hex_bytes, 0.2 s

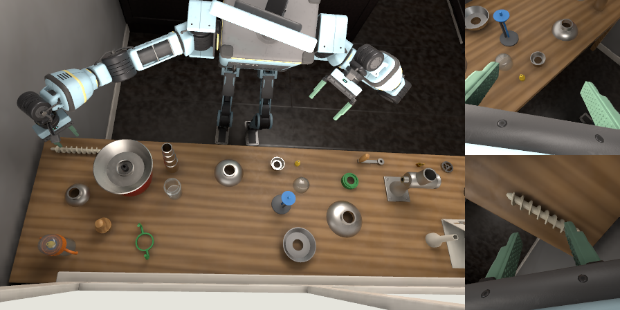R -518 1076 457, 7 99 -8, -73 0 -68, 57. L 413 929 556, -54 65 -53, -60 14 79, 110. Base. Camera 2013, 8 93 36, 100 -9 0

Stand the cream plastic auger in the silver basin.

7B88298148107196457AB800800800800800800000800800800
